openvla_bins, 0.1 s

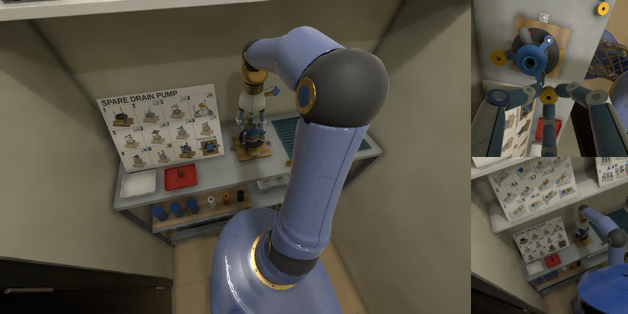R 55 -121 682, 0 58 81, -9 81 -58, 20, tips 0 -19 146, 15 9 145, -15 8 145. Base. Head -11 55. Camera 674, 0 -58 -82

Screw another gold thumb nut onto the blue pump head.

124 127 131 128 120 115 10 128 129 128 128 128 128 128 128 128 128 128 128 128 128
